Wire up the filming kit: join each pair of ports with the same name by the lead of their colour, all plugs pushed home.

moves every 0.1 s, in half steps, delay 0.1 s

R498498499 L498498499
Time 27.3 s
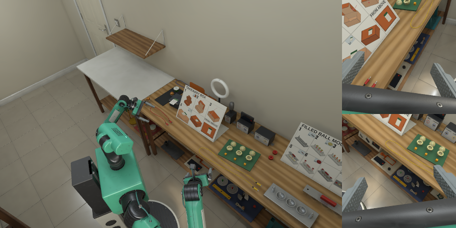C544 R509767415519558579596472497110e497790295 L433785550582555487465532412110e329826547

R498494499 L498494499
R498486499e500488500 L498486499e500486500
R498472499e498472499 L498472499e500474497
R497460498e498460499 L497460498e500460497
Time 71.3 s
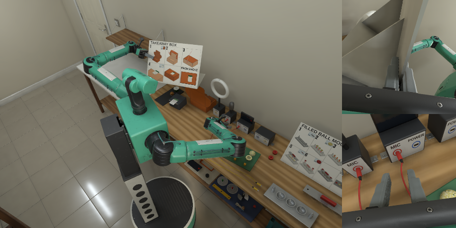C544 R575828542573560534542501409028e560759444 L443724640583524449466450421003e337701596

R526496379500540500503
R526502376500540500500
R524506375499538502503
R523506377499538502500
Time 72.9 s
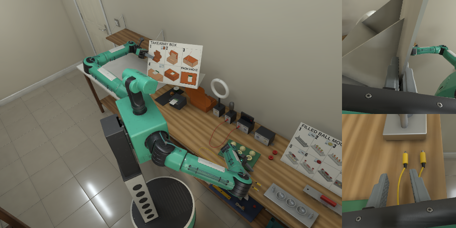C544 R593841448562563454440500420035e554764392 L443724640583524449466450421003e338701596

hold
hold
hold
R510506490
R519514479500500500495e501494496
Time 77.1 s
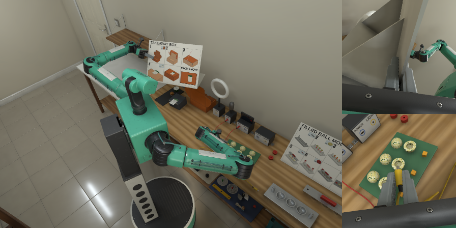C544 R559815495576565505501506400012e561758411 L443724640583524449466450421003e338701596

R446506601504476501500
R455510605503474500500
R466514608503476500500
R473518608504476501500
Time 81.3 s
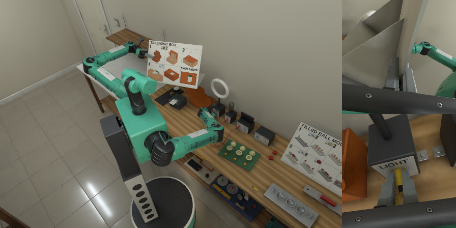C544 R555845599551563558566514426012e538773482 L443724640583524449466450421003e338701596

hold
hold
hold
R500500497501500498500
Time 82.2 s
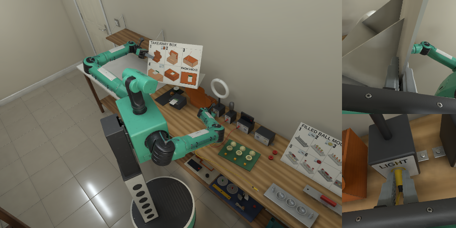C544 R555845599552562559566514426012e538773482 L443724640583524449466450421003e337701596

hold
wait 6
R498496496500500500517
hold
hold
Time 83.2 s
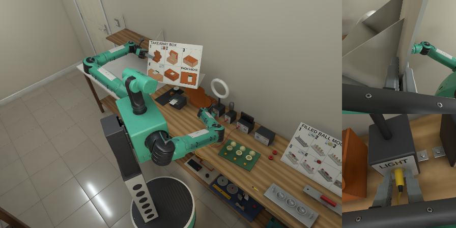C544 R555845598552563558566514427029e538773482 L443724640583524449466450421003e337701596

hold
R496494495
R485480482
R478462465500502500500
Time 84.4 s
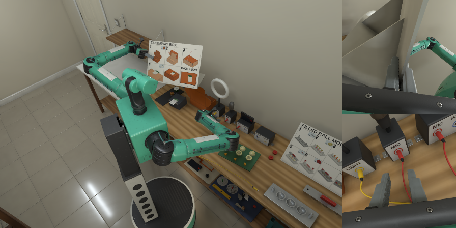C544 R557826561565564541544512411029e554764459 L443724640583524449466450421003e337701596

R531486380496530499500
R531490380496530499503
R530498381496530499500
R530502381496530499500e511496429
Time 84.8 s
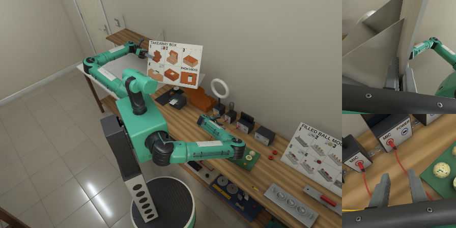C544 R564824537572565525525509404032e559762443 L443724640583524449466450421003e337701596

R529504379497530500500e507496427
R530504381497530500500e503498429
R528504380496530499500 L498496496
R527504382496530499500
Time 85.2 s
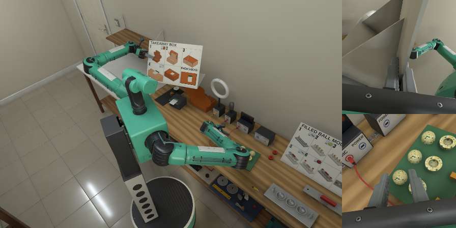C544 R571825509576565506501507400032e561762423 L443724640583524449466450421003e337701596

R526504379496530499503
R525504381496528499500
R526504379496528499500
R526504384497528500500e487488425
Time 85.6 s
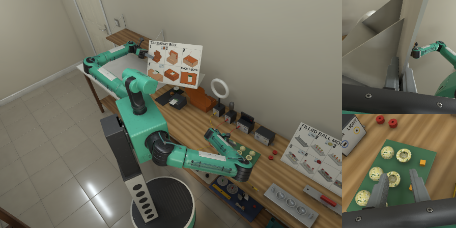C544 R575826487575565490483505402035e560762410 L443724640583524449466450421003e338701596

R527502382496530499500e485486428
R526504384497530498500e481490430
R523514387498530499500e477496435
R522528386497530500500e477498439
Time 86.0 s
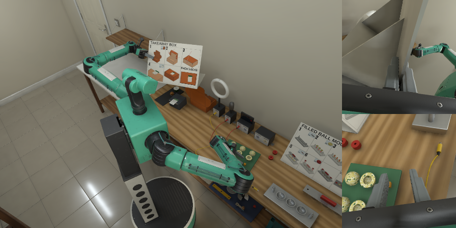C544 R582828460571564471460503408035e555759390 L443724640583524449466450421003e338702596

R520544392496530499500
R518554405496526499500
R515552423497522500500
R510538444497516500500
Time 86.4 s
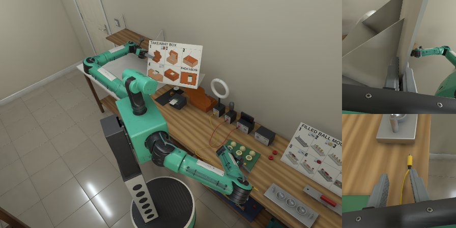C544 R586837442565563457445501417035e551760383 L443724640583524449466450421003e338702596

R504520471500510500500
R500506490
R498498499500500500500
R498498499
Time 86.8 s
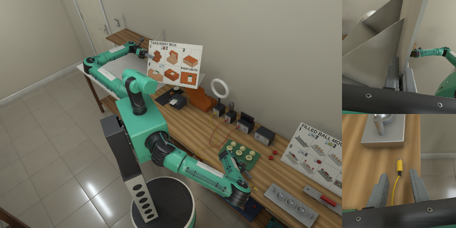C544 R587841437562563453440500420035e549762380 L443724640583524449466450421003e338702596

R501500496
R509510491
R518520485500500500495
R525530478
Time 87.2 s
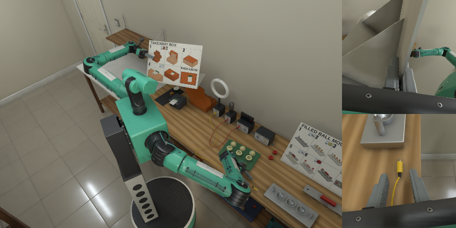C544 R589843435562563453440500420035e549763380 L443724640583524449466450421003e338702596

R531534473500500500493
R530534475
R524528480
R515522486
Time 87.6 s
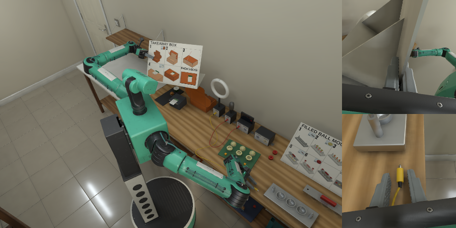C544 R594849431562563453440500420028e548764380 L443724640583524449466450421003e338702596

R510518490
R505512493
R500508497
R498506499
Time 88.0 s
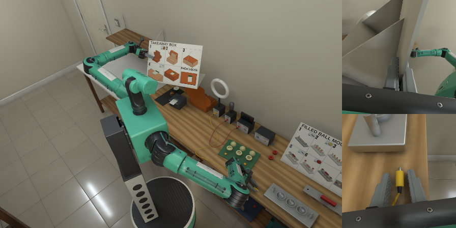C544 R596853429562563453440500420028e548765380 L443724640583524449466450421003e338702596

R498506499
hold
R498506499500498500473
hold
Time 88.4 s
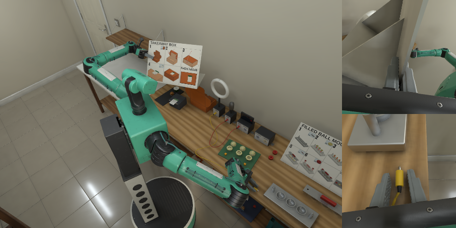C544 R596853430563562453440500420020e548766381 L443724640583524449466450421003e338702596

hold
hold
hold
hold
R502482504500492503500e503482495
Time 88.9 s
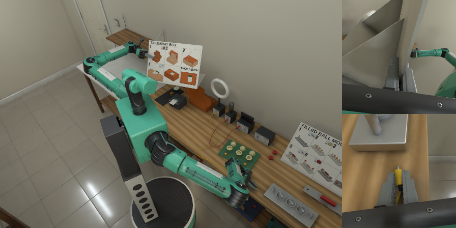C544 R596853430563562453440500420012e548766381 L443724640583524449466450421003e338702596

R504456515500484503500e504468488
R509424526502476501500e500454476
R507404532501468498500
R508396540501464498500
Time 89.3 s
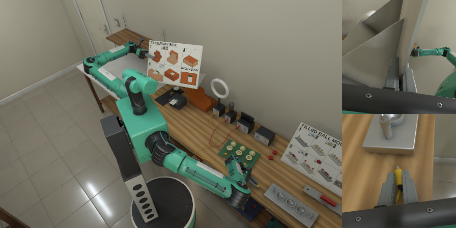C544 R597845433567563460449499414012e548760378 L443724640583524449466450421003e338702596

R513402548500464500500
R522414559500462500500
R529426574500460500500
R535442589501458498500
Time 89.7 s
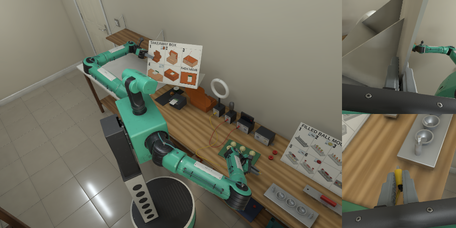C544 R601823446576563483478500402012e548749372 L443724640583524449466450421003e338702596

R538462595501460498500e523480533
R539480601500462500500e530484548
R541490602500464500500
R541494602502464501500
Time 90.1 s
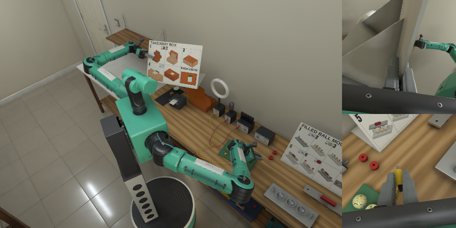C544 R609816467577563504506499400012e553746381 L443724640583524449466450421003e338701596

R541494602503464500500
R539496601503466500500
R539502601500464500500
R535522593500462500500
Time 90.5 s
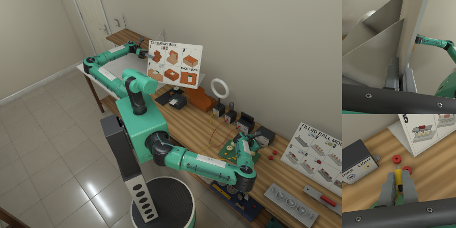C544 R618815487575563522528500404012e557745390 L443724640583524449466450421003e338701596

R527546583502458501500
R516576560502460501500
R507592539503464500500
R502596521503472500500
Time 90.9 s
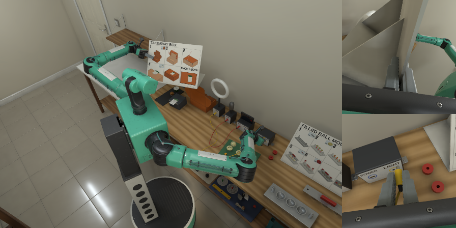C544 R624824505565563542555500416012e561749402 L443724640583524449466450421003e338701596

R502586514500480500500
R503564510500488500500
R503542507
R502522501
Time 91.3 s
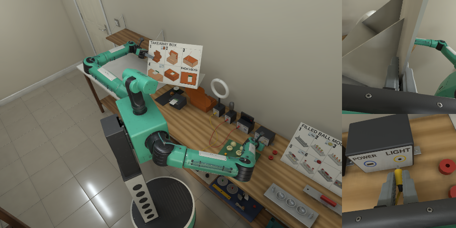C544 R625842510557563553568500427012e560760409 L443724640583524449466450421003e337701596

R500506497
hold
hold
hold
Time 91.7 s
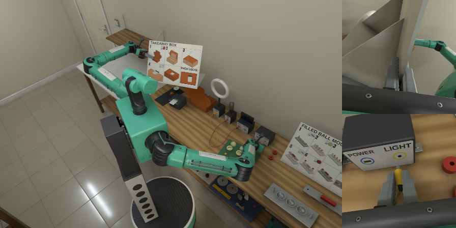C544 R625844510557563553568500426012e560761410 L443724640583524449466450421003e337701596

R504500498
R507500500500502500500
R509498501
R509498501
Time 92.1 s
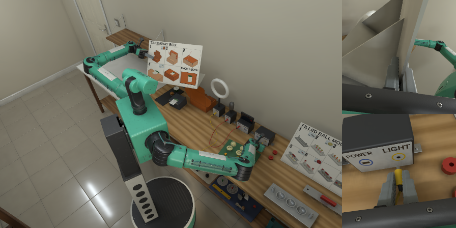C544 R627845510558563552567500426012e560761410 L443724640583524449466450421003e337701596

R509500501500502500500
R509500501
R508498503
R508498503
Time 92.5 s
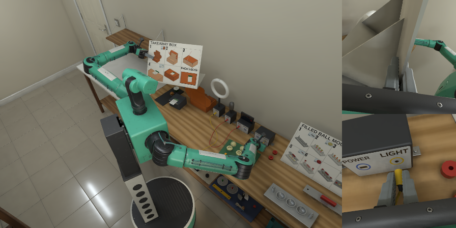C544 R629845511558563552566500425012e560761413 L443724640583524449466450421003e337701596

R507498505
R508498506
R508498506
R508498506
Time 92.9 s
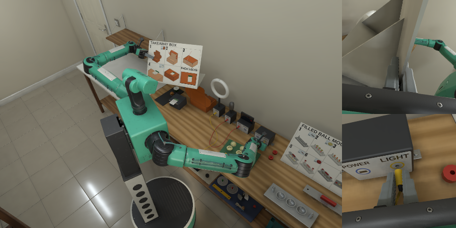C544 R630845513558563552566500425012e560760415 L443724640583524449466450421003e338701596

R513500506
R514502508
R516502509
R519502511
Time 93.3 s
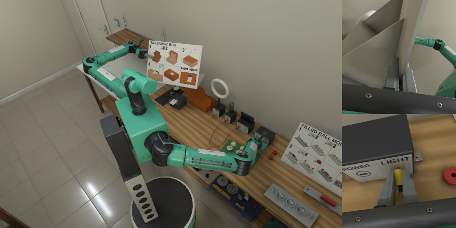C544 R631845513558563552567500425012e561760417 L443724640583524449466450421003e338701596

R501500498500500500500
L503498500
hold
hold
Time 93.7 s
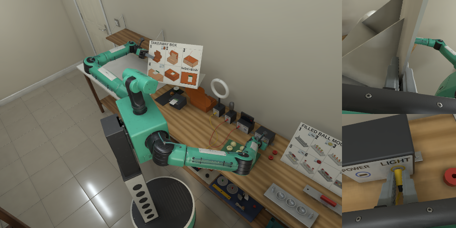C544 R631845514557564551567500426011e561759417 L443724640583524449466450421003e338702597

hold
hold
R498498496
R496498495
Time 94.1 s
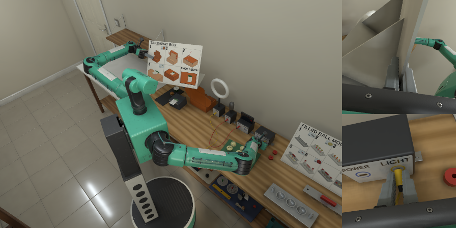C544 R631845514557564551567500426012e561759418 L443724640583524449466450421003e337701596

R496498492
hold
hold
hold
R496496495501502498500
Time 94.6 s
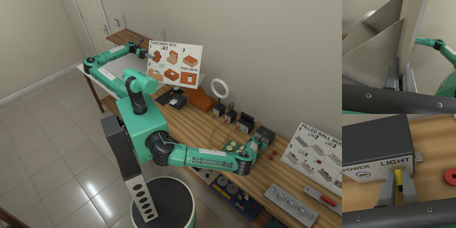C544 R631845514557563552567500426012e561760417 L443724640583524449466450421003e337701596

R496494495
R497492493
R499492494
R503492500
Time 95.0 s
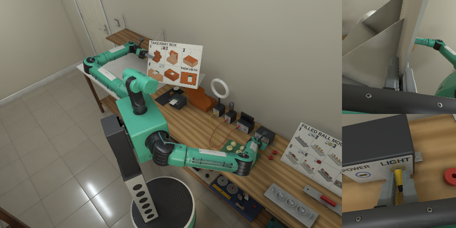C544 R631845514558563551566500425012e561760417 L443724640583524449466450421003e337701596

R506492502
R509494504
R514494508
R518494510
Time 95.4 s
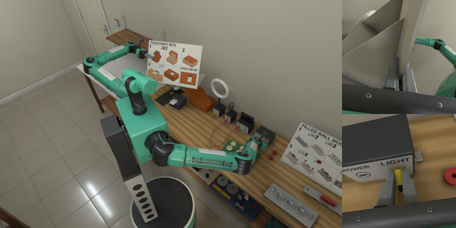C544 R631845514557564551566500425012e561759418 L443724640583524449466450421003e337701596

R521494512
R501502498500500500500 L503498500
hold
hold
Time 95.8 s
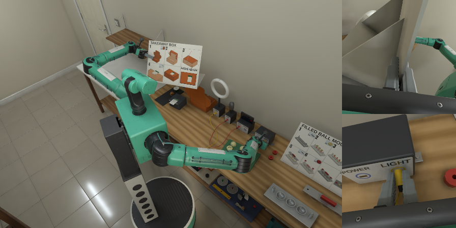C544 R632845514557565551567500425012e561758420 L443724640583524449466450421003e338702596

hold
hold
hold
R497502498
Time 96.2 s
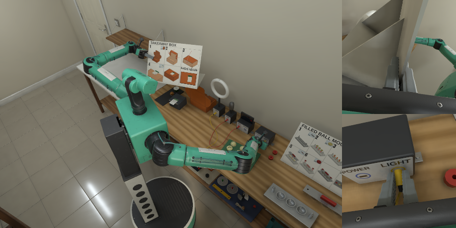C544 R632845514557564551566500425012e561759419 L443724640583524449466450421003e338701596

R495502497
hold
hold
hold
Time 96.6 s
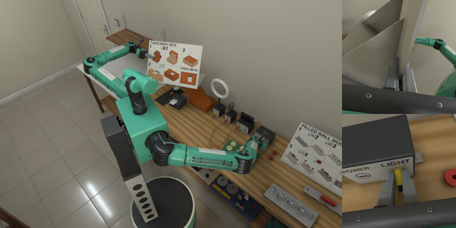C544 R632845514557564551566500425012e561759418 L443724640583524449466450421003e338701596

hold
R500498497500500500500
hold
hold
hold
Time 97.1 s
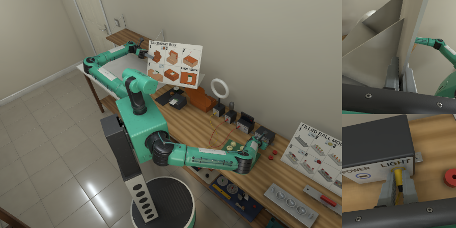C544 R632845514557564551566500425012e561759419 L443724640583524449466450421003e337701596

R498498496500500500517
hold
hold
hold
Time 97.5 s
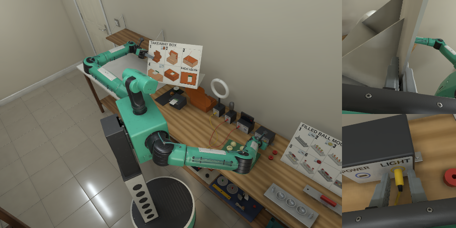C544 R632845514557564551566500425029e561758418 L443724640583524449466450421003e337701596

hold
R488484489
R474468474
R457446460506494495500
R446432452514486490500
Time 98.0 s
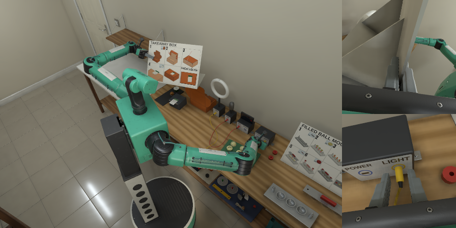C544 R629842512557564551566500425029e561756414 L443724640583524449466450421003e337701596

R440432446520474485500
R441438451523462477500
R440450450524454476500
R440454450523450474503
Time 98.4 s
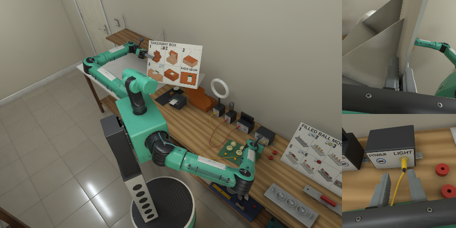C544 R617828502553551568578500438029e554758389 L443724640583524449466450420003e337701596

R438462449520450475500
R436470452516450477504
R436476460510448482500
R434476468505446486504e485484472
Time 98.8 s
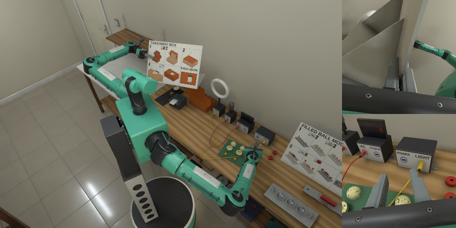C544 R605820492533533588594492468036e541768370 L443724640583524449466450421003e338702596

R430474478497444490500
R427468483491444496504
R425456489483442500500
R422446489476440503504
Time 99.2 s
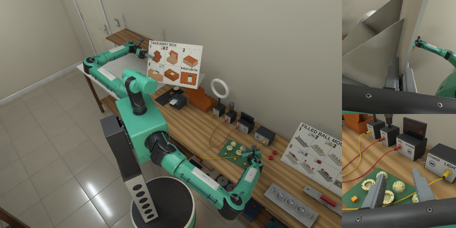C544 R591815487499533594599484506044e540762366 L443724640583524449466450421003e338701596

R421434491473440503500
R420428492472442505500
R431432493474450506500
R447442495478460507500e529462535
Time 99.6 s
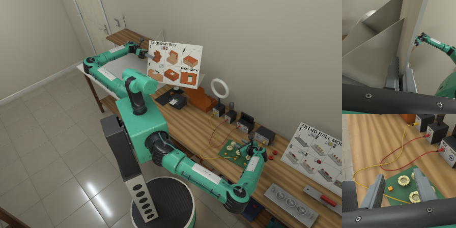C544 R574801486461548579587491548048e545749369 L443724640583524449466450421003e338701596

R468464497487474505500e520476527
R487484498493490503503e511488515
R495498497
hold
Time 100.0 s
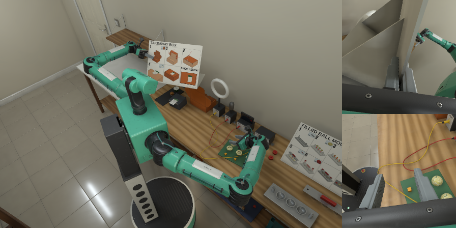C544 R567794486446555564577500564051e549744373 L443724640583524449466450421003e338702596

hold
hold
hold
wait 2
R498500499
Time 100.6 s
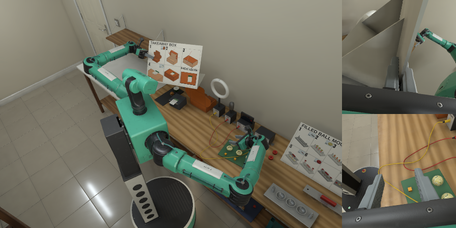C544 R567794486446555564577500564051e549744373 L443724640583524449466450421003e338702596

hold
hold
hold
L511514478498506496500
L525536461499512494500
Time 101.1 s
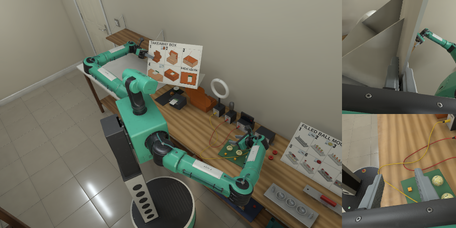C544 R567794486446555564577500564051e549744373 L443724640583524449466450421003e338702596

L542558444499520494500
L553572435498524496500
L558580431498526496500
L557580433498526496500
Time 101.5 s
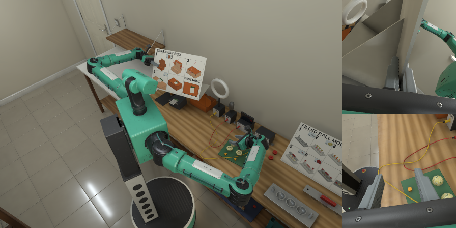C544 R567794486446555564577500564051e549744373 L453738628574523437454450427003e341706602

L554582433498524496500
L553582435496524495500
L551586441496524495500
L551592448498524496500
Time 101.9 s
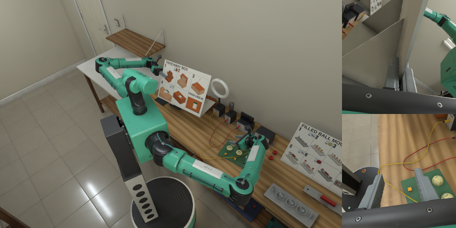C544 R567794486446555564577500564051e549744373 L465757615562522425440451437003e350715615

L549596461
L547598472497504498500
L542604478
L539606483
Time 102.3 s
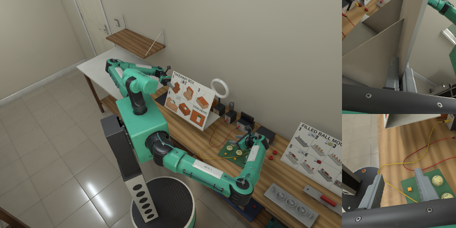C544 R567794486446555564577500564051e549744373 L476779607555522420435451442003e363726626

L540608489495500497500
L539608493
L532594500
L524574504
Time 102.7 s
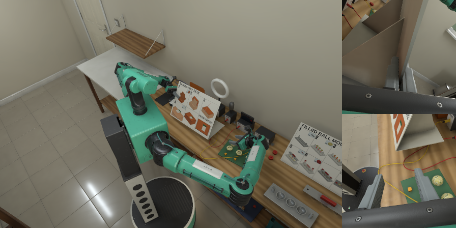C544 R567794486446555564577500564051e549744373 L485803606555520419434451443003e376739633

L514552505
L509536504498500496500
L510520507
L514508512
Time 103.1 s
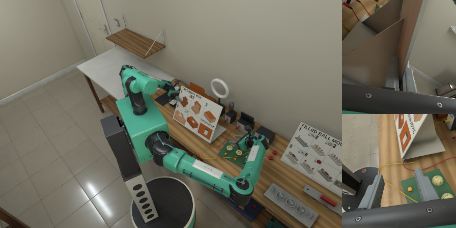C544 R567794486446555564577500564051e549744373 L488814608556520419434451443003e384747635

L518500515
L522496518
L522494518
L518494515
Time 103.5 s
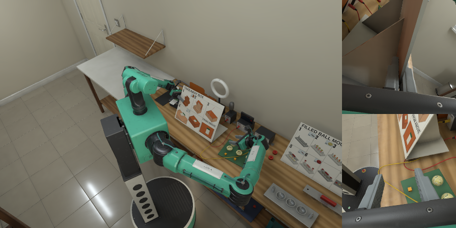C544 R567794486446555564577500564051e549744373 L493815612555520419434451443003e388751636

L514496512498496496500
L509496509
L503496502498496496500
hold
